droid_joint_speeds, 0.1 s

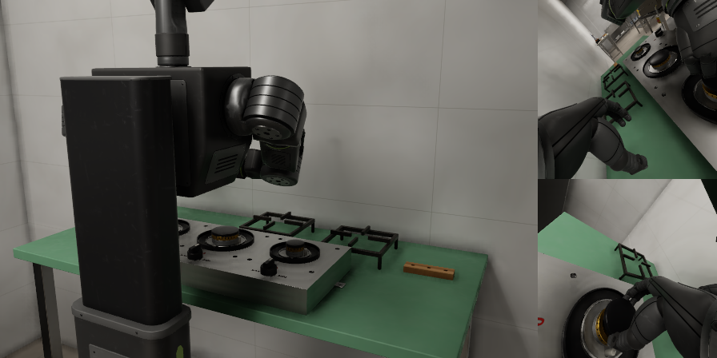R joints 58 -15 -93 86 33 -66 46, 319 282 112, -1 0 -100, 50 87 0, 52, tips 13 6 105, 20 70 105, 5 71 105, -9 36 47, -18 36 42. L joints 63 63 -73 87 114 -67 -73, 493 292 151, 1 0 -100, -7 100 0, 55, tips 13 -5 104, 20 -73 105, 5 -73 105, -9 -34 55, -18 -32 50. Torso joints 784. Base. Camera -734 -637 521, 86 47 -22, 48 -88 -1

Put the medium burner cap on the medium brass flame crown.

[-0.02, 0.04, -0.01, 0.03, -0.02, 0.01, 0.01, 0.54, 0.000, 0.000, 0.000, 0.000, 0.000, 0.000, 0.000, 0.000, 0.000, 0.000, 0.000, 0.000, 0.000, 0.000, 0.000, 0.00, -0.01, 0.00, 0.02, -0.02, 0.01, 0.03, 0.32, 0.000, 0.000, 0.000, 0.000, 0.000, 0.000, 0.000, 0.000, 0.000, 0.000, 0.000, 0.000, 0.000, 0.000, 0.000, 0.000, 0.000, 0.000, 0.00]
